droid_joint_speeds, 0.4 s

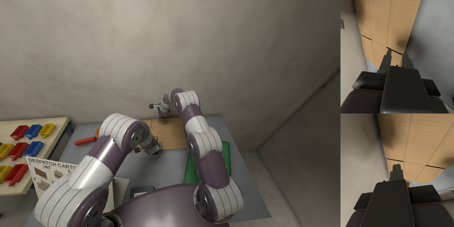R joints -3 58 5 69 29 34 67, 635 -104 123, 26 28 -92, -96 -2 -27, 0. L joints -38 24 44 96 -128 18 64, 434 -34 96, 49 -8 -87, -85 15 -50, 32. Torso joints 725. Base. Camera 22 -22 821, 66 -18 -73, -26 -97 0

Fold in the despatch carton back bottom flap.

[-0.04, 0.34, -0.15, -0.42, 0.00, 0.15, 0.46, 1.00, 0.02, 0.00, 0.01, -0.02, -0.03, -0.03, 0.00, 0.66, 0.000, 0.000, 0.000, 0.000]
